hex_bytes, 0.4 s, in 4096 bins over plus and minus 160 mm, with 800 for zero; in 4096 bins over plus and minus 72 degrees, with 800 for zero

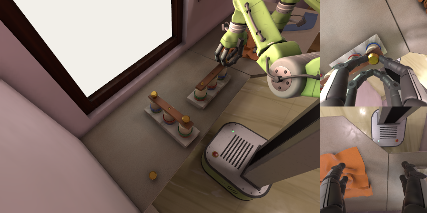R 466 465 667, 0 100 0, -69 0 -73, 126, tips 18 -74 147, 18 74 147, -18 74 147, -18 -74 147. L 259 470 564, 0 100 0, 97 0 23, 20, tips 20 17 145, 18 -19 145, -18 -4 145, -18 5 145. Base. Camera 603, -7 81 58, 100 9 0

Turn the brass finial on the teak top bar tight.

7FA7FD8028008008000008008008008008008008008008008008008008037F38008007FB87BF637FD82C82A8067C184A8007D784A80082D847800800800
